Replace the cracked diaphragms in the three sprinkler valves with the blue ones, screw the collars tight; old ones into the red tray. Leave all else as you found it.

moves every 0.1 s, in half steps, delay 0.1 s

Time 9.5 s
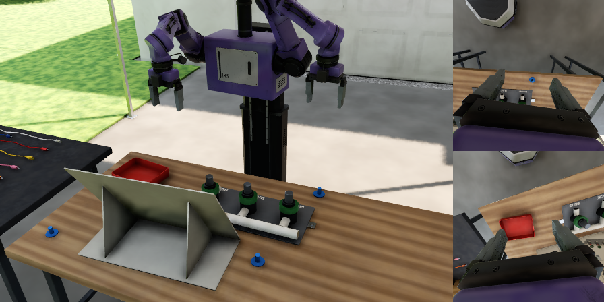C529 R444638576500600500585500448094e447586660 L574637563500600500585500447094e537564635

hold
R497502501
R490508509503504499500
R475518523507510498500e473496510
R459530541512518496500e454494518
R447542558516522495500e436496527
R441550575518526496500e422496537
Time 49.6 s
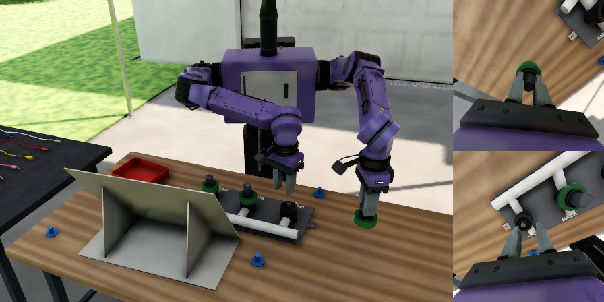C529 R536676494499600501434499575032e471613547 L580664455499600501498499600023e593600537

R508510494496512499497
R501504498498502499497
hold
hold
hold
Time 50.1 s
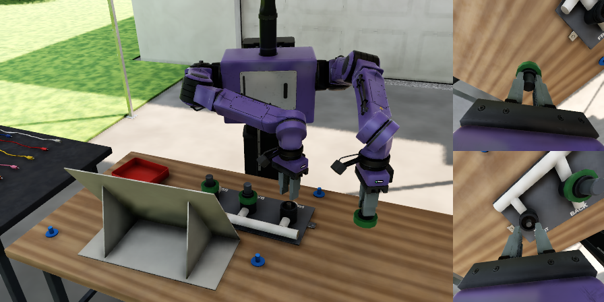C529 R537677494500600500438500579029e472613547 L579664455500600500498500600023e593600537

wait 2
R500502500
R501518503501500498500
R501536503
R501546504
R499544502
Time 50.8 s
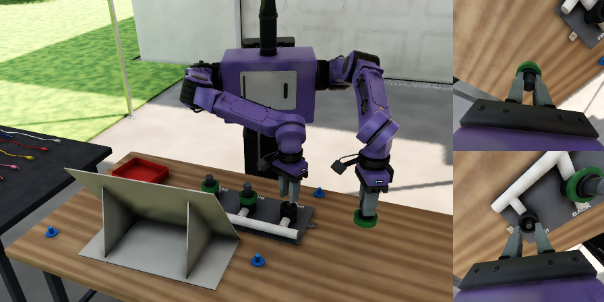C529 R537682494500600500438500579029e472615546 L579664455500600500498500600023e593600537

R499528502
hold
R500502500
R500500500
R500500500500500500471
hold
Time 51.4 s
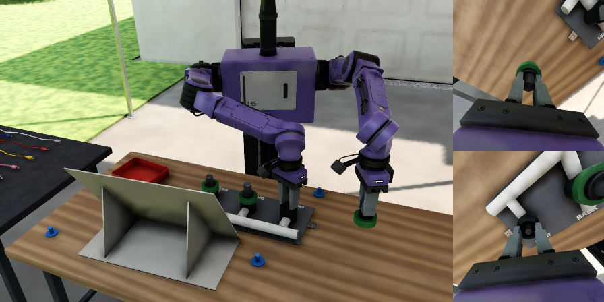C529 R537686494500600500438500579029e472617546 L579664455500600500498500600023e593600537

hold
hold
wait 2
R500476500e497494501
R497452501e495482503
R484420505500498500500e478464508
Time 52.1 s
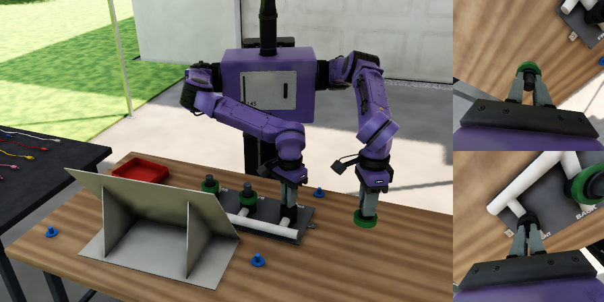C529 R537682494501600500438500579011e471616546 L579664455500600500498500600023e593600537

R461408514500496500500e456452513
R424418525500492500500e418452519
R389446536502488501500e387464528
R365474543502484501500e367480538
R356490546502482501500e364494547
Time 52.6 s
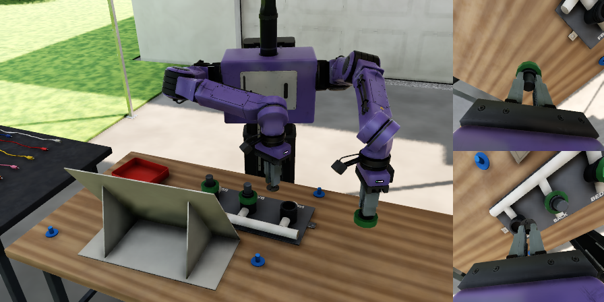C529 R519667500501600499433501574011e452607551 L579664455500600500498500600023e593600537

R355498548504482501500e369504557
R355500548504482501500e377510566
R357502549504482501500e387514574
R357502549502482501500e392518584
R357502549502484501500e402522590
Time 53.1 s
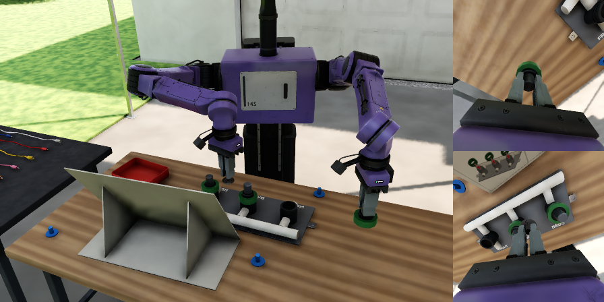C529 R487667510501600500423501564011e424609567 L579664455500600500498500600023e593600537

R355500548502484501500e411528597
R355500548501484503500e419534602
R357500549501482503500
R359502554501482503500
R362502559502482501500
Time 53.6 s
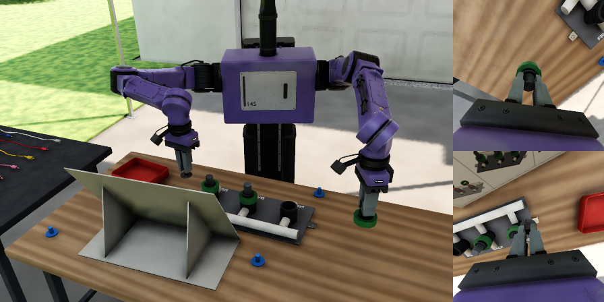C529 R454667521501600499415501553011e405616590 L579664455500600500498500600023e593600537

R365502569502482501500
R371502577502482501500
R381502591502482501500
R392502603502480501500
R410506617502480501500
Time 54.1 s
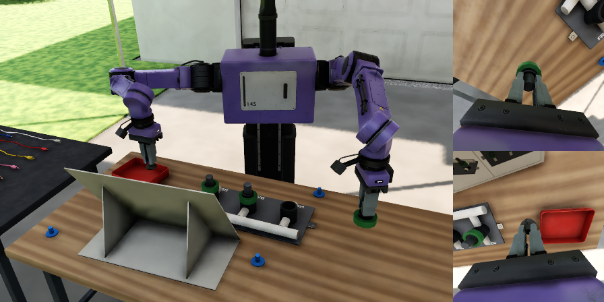C529 R426667539501600499409501541011e399627618 L579664455500600500498500600023e593600537

R426516625502482501500
R444546616504486501500e529558621
R459574596504488501500e535550609
R475584561e530538569
R488572530
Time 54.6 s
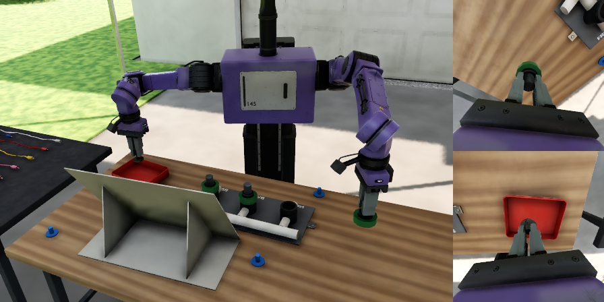C529 R413678562501600500405500530011e405639644 L579664455500600500498500600023e593600537

R495544509
R499520502
hold
hold
hold
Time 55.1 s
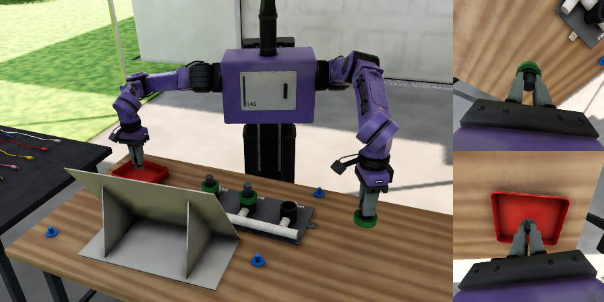C529 R413684563500600500405500530011e406641646 L579664455500600500498500600023e593600537

hold
R501516503
R501532503
R501544503
R499546502
R499542502
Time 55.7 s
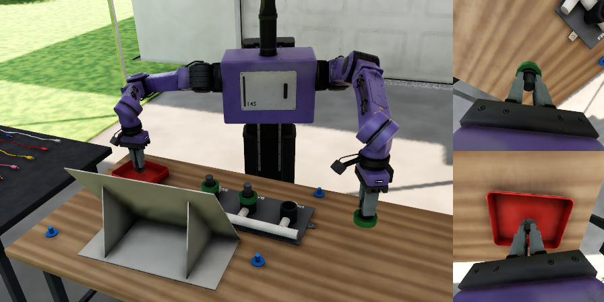C529 R413690564500600501405500530011e406643647 L579664455500600500498500600023e593600537

R502532501
R502518501
R502506501498500499519
hold
hold
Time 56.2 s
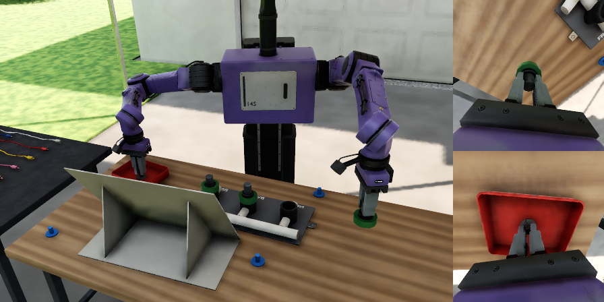C529 R413695564501600500405500530030e407644647 L579664455500600500498500600023e593600537

hold
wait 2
R500478500
R505456497
R534442480500502500500
R570448460502504501500
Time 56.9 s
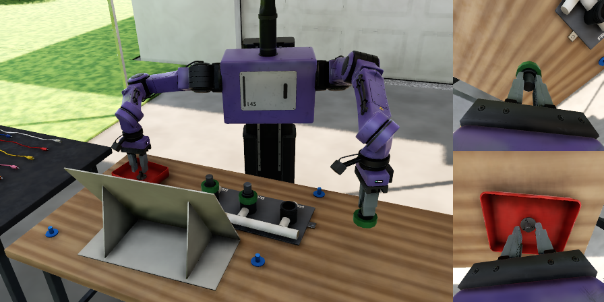C529 R413690564501600500405501530030e406642646 L579664455500600500498500600023e593600537

R601466443502506501500
R618484436502506501500
R629496438500508500500
R634500441498508499503
R637500449498508499500
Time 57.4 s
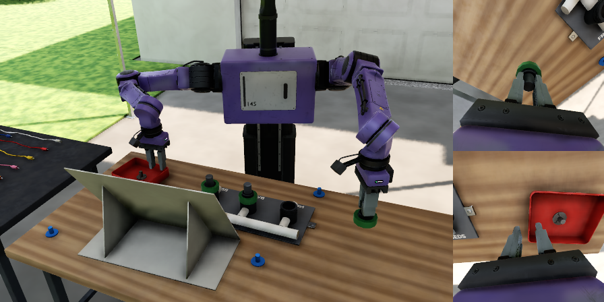C529 R438684551500600501406499535030e399630622 L579664455500600500498500600023e593600537

R640500454498508499500
R640500459499508497500
R642500461499508497500
R644498468499508497500
R645498471499508497500e575456365
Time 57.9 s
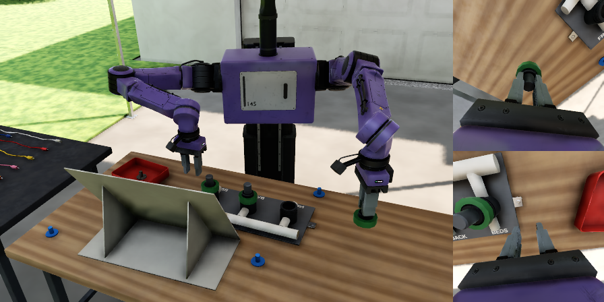C529 R469684541499600501409499541033e406615588 L579664455500600500498500600023e593600537

R646498475499508497500e586464375
R646500475499508497503e598470383
R645500477498508499500e610472393
R647500478499508497500e618480405
R647500478499508497500e627484418
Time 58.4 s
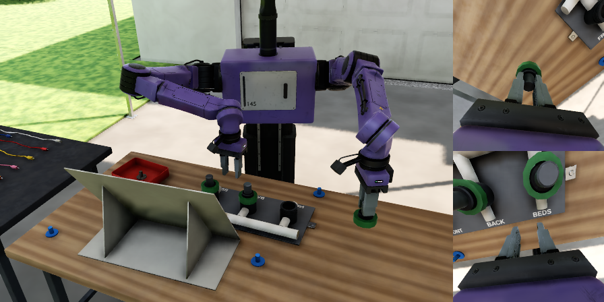C529 R502684535499600501411499546036e430608562 L579664455500600500498500600023e593600537

R646498475499508497500e629492431
R646498475499508497500e631498443
R646498475497508497500e635504455
R646500475496508499500e635506467
R646502475496508499500e636516478
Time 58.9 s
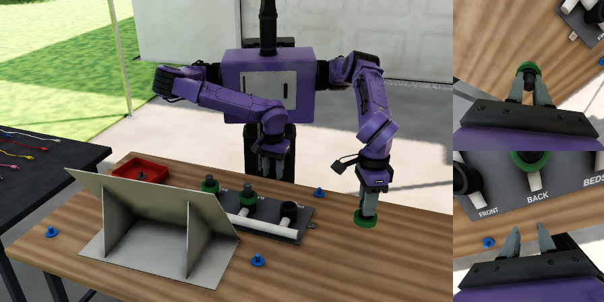C529 R535684530499600501415499552036e461607549 L579664455500600500498500600023e593600537

R643504476499508497500e635524488
R634510478499506497500e629530499
R606514481499506497500e604528505
R574520487e573524508
R539514490e539516505
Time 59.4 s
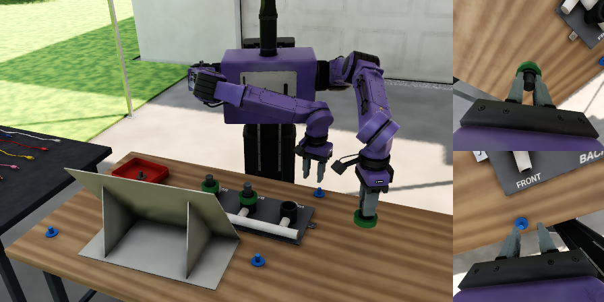C529 R565686526499600502417498556036e488613548 L579664455500600500498500600023e593600537

Re512508502
hold
hold
R498500499498500499500
hold
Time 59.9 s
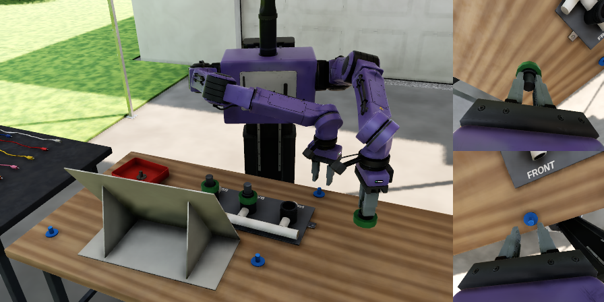C529 R568688525500600501418500557036e489614549 L579664455500600500498500600023e593600537

hold
R494516500
R489532503
R489544503
R493540502
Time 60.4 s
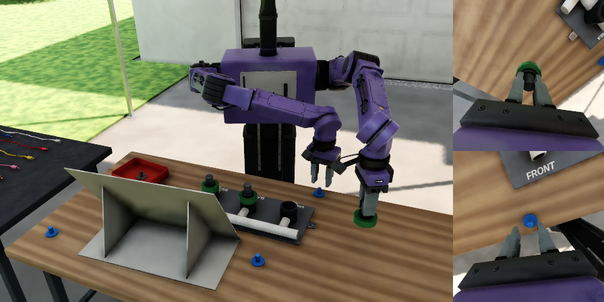C529 R567692525500600500418500557036e489615548 L579664455500600500498500600023e593600537

R497526501
hold
R500502500
hold
R500500500500500500464
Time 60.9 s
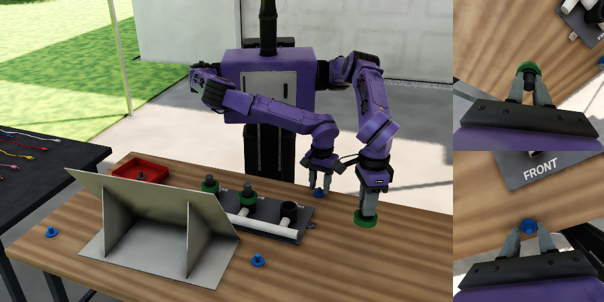C529 R566696525500600500418500557036e489617548 L579664455500600500498500600023e593600537

hold
hold
hold
hold
hold
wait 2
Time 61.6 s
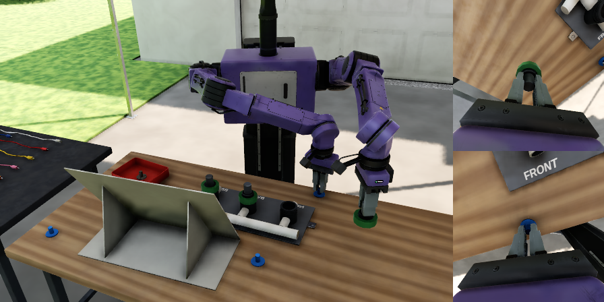C529 R566696525500600500418500557011e489617548 L579664455500600500498500600023e593600537

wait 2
R499478502e498494499
R500452500e493480502
R498414499e490460505
R494392494e484446509
R477382480497500497500e466444508
R459390459494500492500e446452505
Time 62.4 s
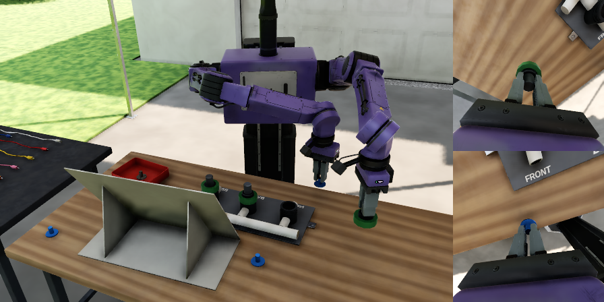C529 R566680525501600500418501557011e485608549 L579664455500600500498500600023e593600537

R434422433492500487500e420474499
R417458415491500484500e409496495
R408490404489500484500e403520493
R406510403487500483500
R414532412487500483500
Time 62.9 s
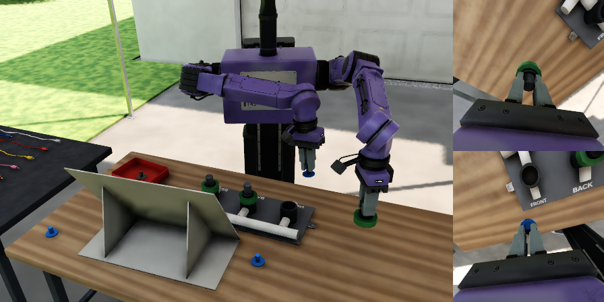C529 R549668508512599492418514556011e465608548 L579664455500600500498500600023e593600537

R424550424488500485500
R450558449493500489500
R473554472
R492536491
R499516497
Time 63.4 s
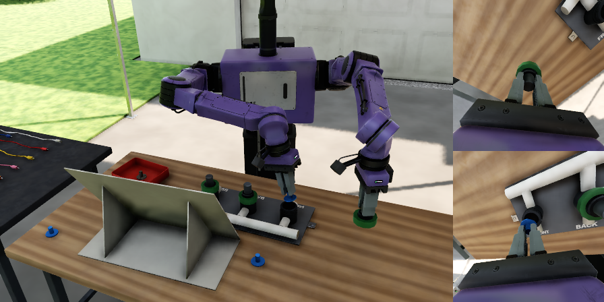C529 R536679495521597487420525555011e456616548 L579664455500600500498500600023e593600537

Re498508499
hold
hold
hold
hold
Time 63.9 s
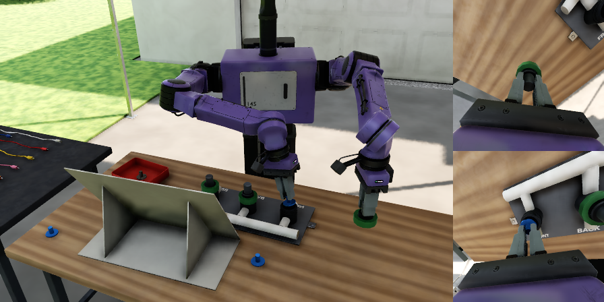C529 R536680494520597486420525555011e455617548 L579664455500600500498500600023e593600537

hold
R499504502
R500508500
R500512500
R499510502
R497506503
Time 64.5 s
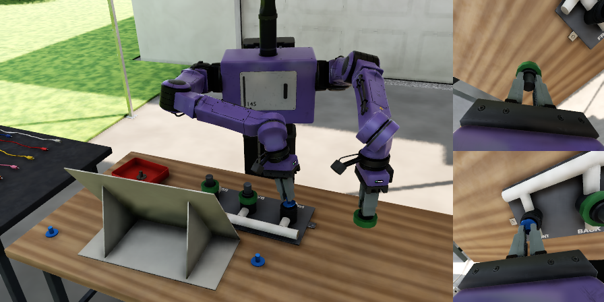C529 R536681494520597486420525555011e455618548 L579664455500600500498500600023e593600537

R494504504
R497504503
R499508502501500503500
R502510501506500508500
R503512499510500514500
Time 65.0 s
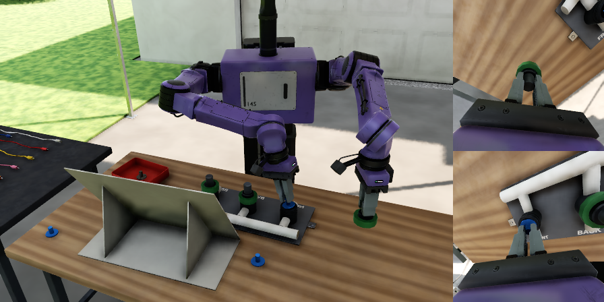C529 R536683495520597487420524555011e456618547 L579664455500600500498500600023e593600537

R503510499513500519500
R503510499512500521500
R504508499512500521500
R505508497511502518500
R503506499510502514500
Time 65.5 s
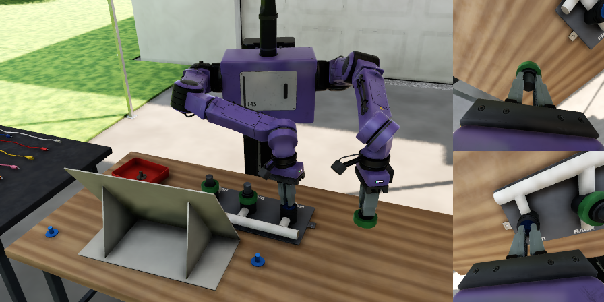C529 R537685494505600496418506556011e468618546 L579664455500600500498500600023e593600537

R501504498506500508500
R500502500
hold
hold
R500500500500500500516
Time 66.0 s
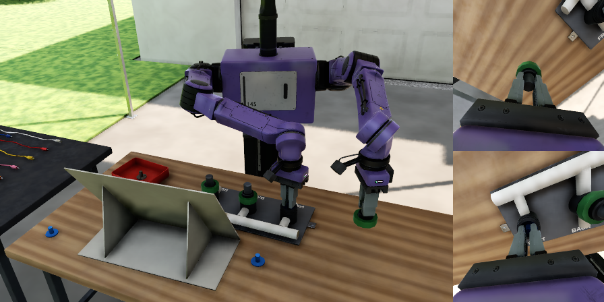C529 R537686494500600500418500557011e472618546 L579664455500600500498500600023e593600537

hold
hold
hold
R499498502
R499482502 L488500511
R497458501e495482503 L472500527
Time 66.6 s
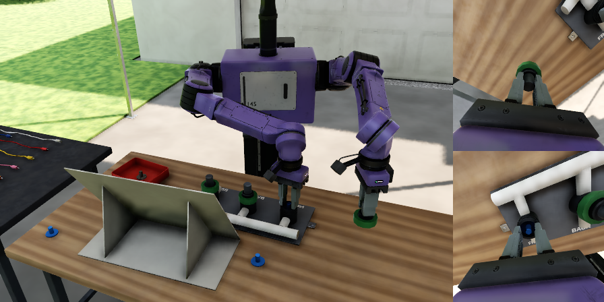C529 R537685494500600500418500557027e472618546 L579664455500600500498500600023e593600538

R475434506500506500500e473468506 L445498549503500499500
R441422512500512500500e441456512 L423496571504500499500
R401434519500522500500e404454521 L406496586
R372458524500528500500e382462530 L399496593504500499500
R356484528502530501500e373476540 L397498594506500500500
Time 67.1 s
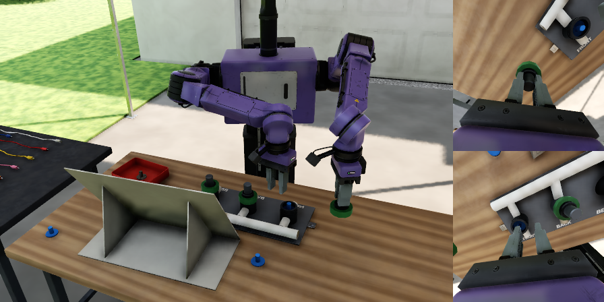C529 R522671497500600499425501566027e457609549 L562664471501600502498498600023e588586546

R351496528502530501500e376482549 L397498594
R351500528502532501500e382490557 L400506591506500502500
R351500530502532501500e388496564 L406514586506500502500
R351500530502532501500e396500571 L423532571
R349502527502532501500e402506577 L445550551504500499500
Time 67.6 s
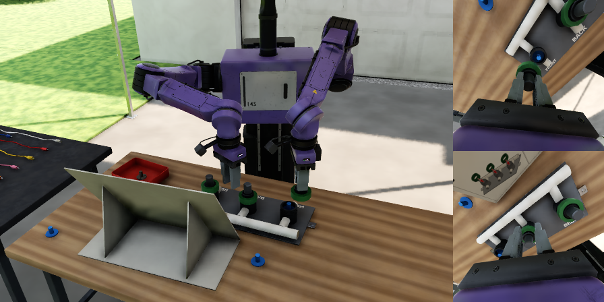C529 R489671503501600499443501582027e429607562 L540666490500600506498494600023e578578554

R349502527502532501500e412510580 L470562528
R351502528502532501503e419516583 L488560511502500501500
R351502528502532501500e430518582 L499548502
R351502528502532501500e439522581 L502534501
R353500529501532503500e449524578 L500520500
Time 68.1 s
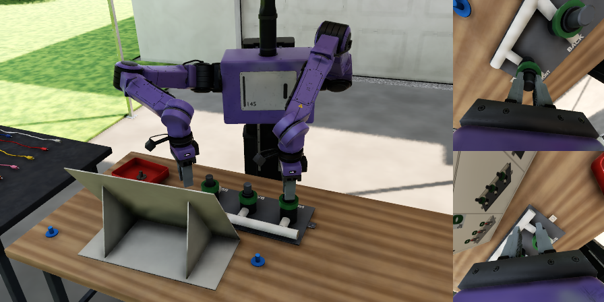C529 R455671509501600499465501594031e411610581 L537679494500600507498493600023e575582552

R356500528501530503500 L500512500
R378502524502526501500 L499506497
R405502519502520501500 L500502494
R441502512502512501500 L500502494496500501500
R471502505501506503500 L501504496491500501500
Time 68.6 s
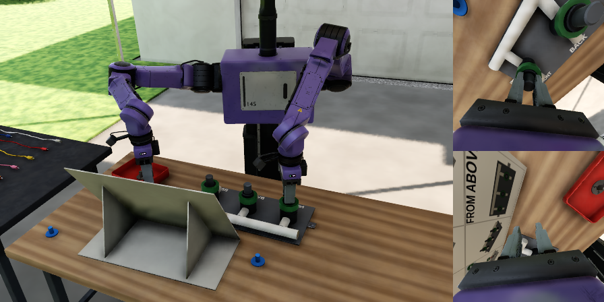C529 R430671514501600500483501598030e404615594 L536680494500600507498493600023e574583551

R492500499 L501506498487500500500
L499510502489500501500
L501510503494500500500
hold
hold
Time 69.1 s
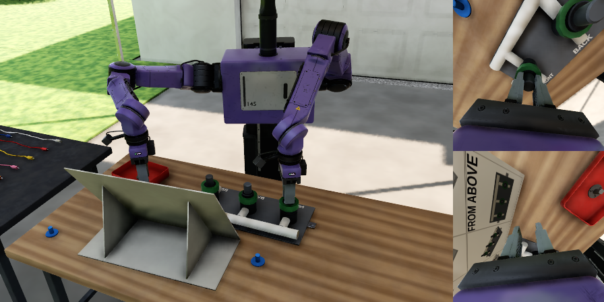C529 R429671514500600500484500599030e404615594 L536681494500600500498500600023e573581554

hold
L500500500
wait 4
L500500500500500500521
hold
hold
hold
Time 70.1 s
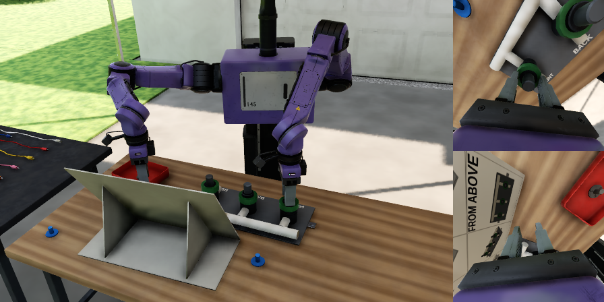C529 R429671514500600500484500599030e404615594 L536681494500600500498500600044e573581554

R500488500 L502488501500504500500
R500464500 L502466501500510500500
R500430500 L500432500500534500500
R500398500 L500400500500568500500
R502374501 L500378500500600500500
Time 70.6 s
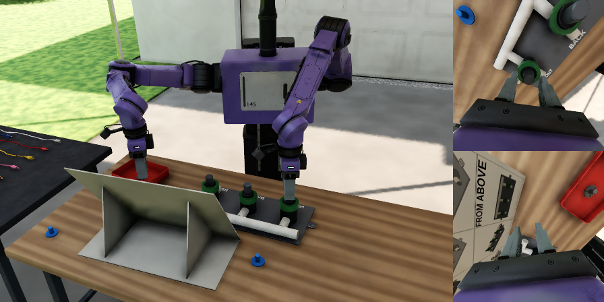C529 R429661514500600500484500599030e405611594 L536671494500600500518500598044e577577556

R502362501 L502368501500618500500e565476507
R502358501 L500366500500628500500e565486503
R500362500 L501366498500630500500e558494498
R500380500 L501368498501628498500e544500496
R500406500 L500370500501624498500e530504491
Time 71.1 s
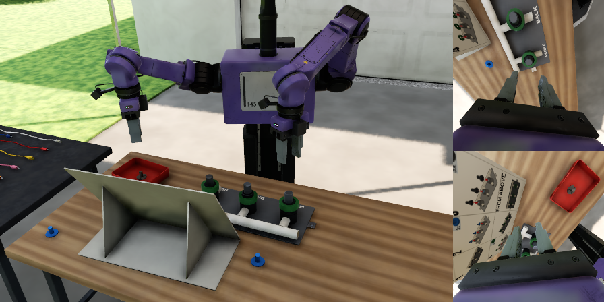C529 R429630514500600500483500599030e410598593 L536641494500600499592500540044e590573558

R500440500 L500386500503610499500
R500470500 L500410500503588499500
L500442500503558499500
hold
L500492500500510500500
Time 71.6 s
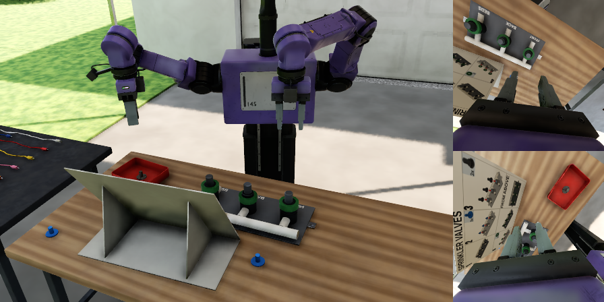C529 R429622514500600500483500599030e413594592 L536622494500600500598500479044e592574556

L500500500
hold
hold
B503500505
B510500519
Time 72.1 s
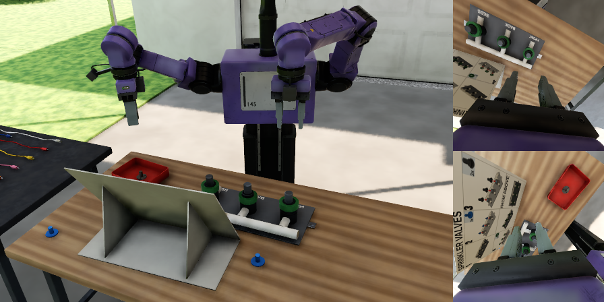C529 R429622514500600500483500599030e413594591 L537622494500600500598500479044e593574556

B518501534
R505502491 L505504491 B522501540
B518500531
B509500511
R494496511 L494494511 B508500488
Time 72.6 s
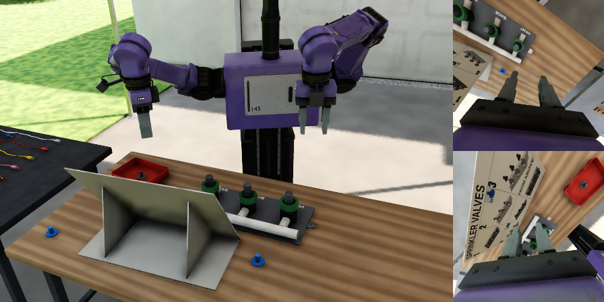C529 R442623493500600501473499596030e417594570 L551623484500600501599500489044e599574554

R490494518 B515500466
R489500507 B524499450
L494508487 B529498442
R498508487 B529499444
B524499455
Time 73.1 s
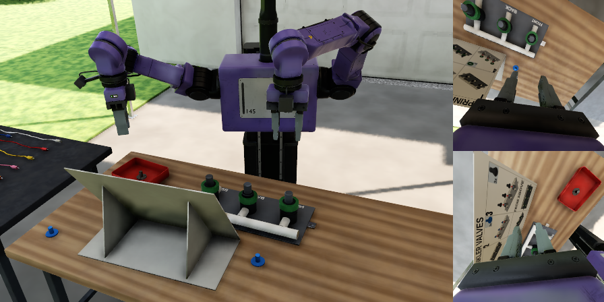C529 R420623500500600500489500599030e409594579 L526623473500600500596500473044e586574533

L503494509 B514500472
R504492512 L506492513
R507494504 L510494508
hold
R504500495
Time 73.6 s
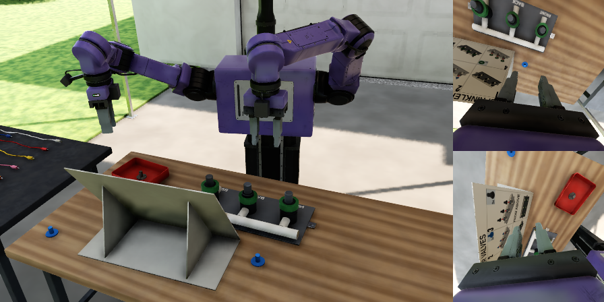C529 R415621503500600500494500600030e407594582 L520622472500600499595500468044e582574527

hold
hold
hold
hold
hold
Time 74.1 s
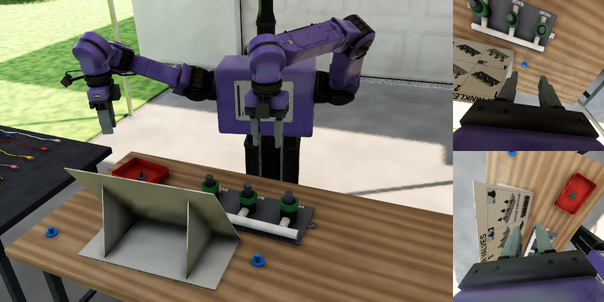C529 R415622503500600500494500600030e407594582 L520622471500600500595500468044e582574527

hold
hold
hold
L489512513500512500500
L478526528500524500500
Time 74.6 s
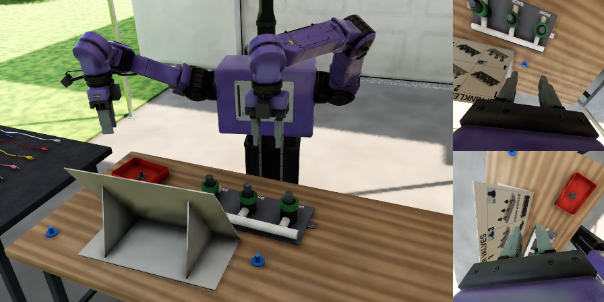C529 R415622503500600500494500600030e407594582 L519622472500600500594500467044e582574527

L460548550500542500500
L447562564500554500500
L436574578500564500500
L432578583500568500500e487518483
L432580585500570500500e480524478
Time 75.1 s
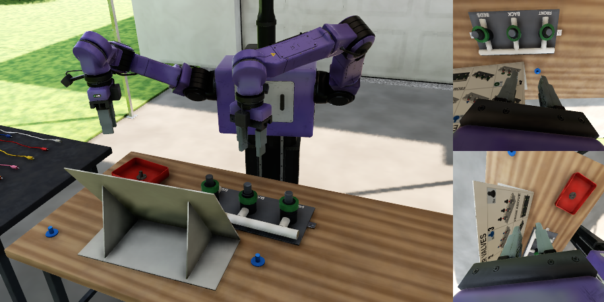C529 R415622503500600500494500600030e407594582 L507637486501600499572499431044e581575526

L434580583502572501500
L434580583502572501500
L432580583502572501500
L432580585499570502500
L432580583499568502500e445544482
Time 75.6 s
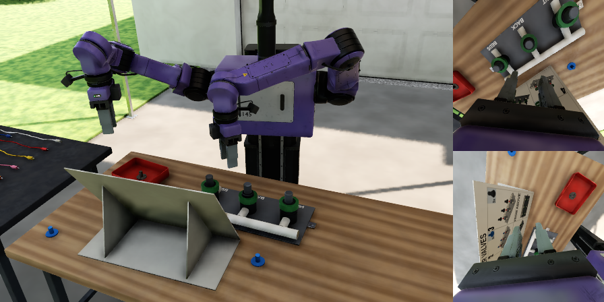C529 R415622503500600500494500600030e407594582 L492655505501600500524500403044e572582521

L438580578499564502500
L443580569502560501500
L454580556502548501500
L464578543500536500500
L478570527499522502500e469540492
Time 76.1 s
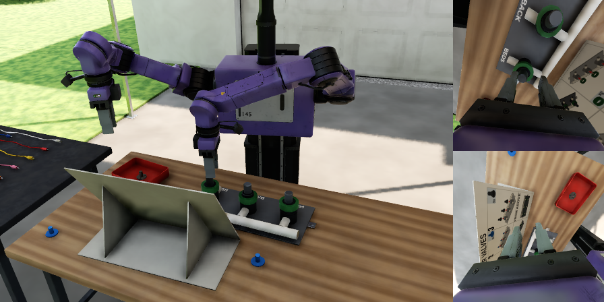C529 R415622503500600500494500600030e407594582 L479673520501600500480500402044e559593519

L489558513499512502500e482534490
L496536505
L500514500500502500467
L500502500500500500500
hold
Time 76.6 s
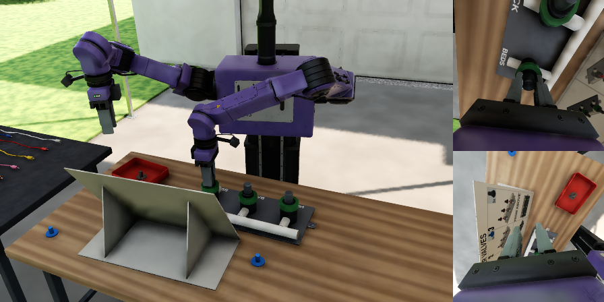C529 R415622503500600500494500600030e407594582 L478681522500600500475500403023e556597518

hold
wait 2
L500490500
R504502501 L500482500
R517512506 L500480500
R538528513 L503486499
